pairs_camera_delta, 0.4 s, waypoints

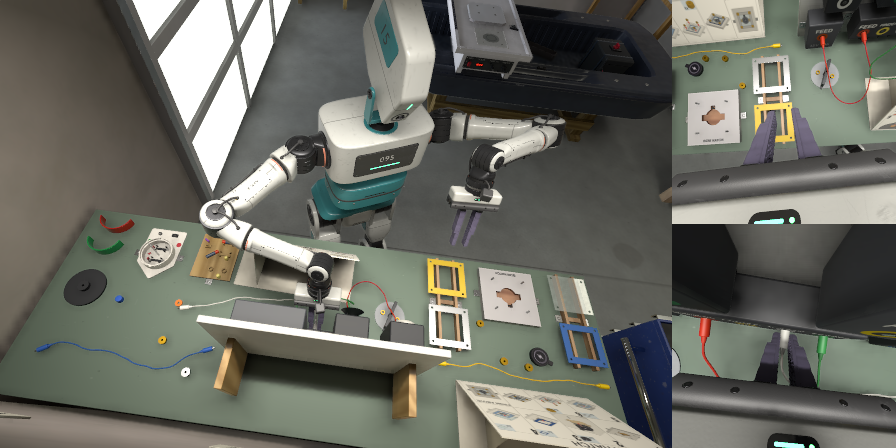R -64 317 1025, -10 79 61, -99 -13 1, 13. L 365 50 979, -8 84 54, -100 -8 -2, 25. Base. Camera 1112, 6 -53 -85

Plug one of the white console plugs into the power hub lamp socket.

R: position x=-1 y=+0 z=+0 rotation rx=-1.4 ry=+0.0 rz=+0.6 grip=+12 | L: position x=-1 y=+3 z=-1 rotation rx=+0.2 ry=+0.0 rz=+0.0 | base forward=+1 left=+0 turn_left=+0.0
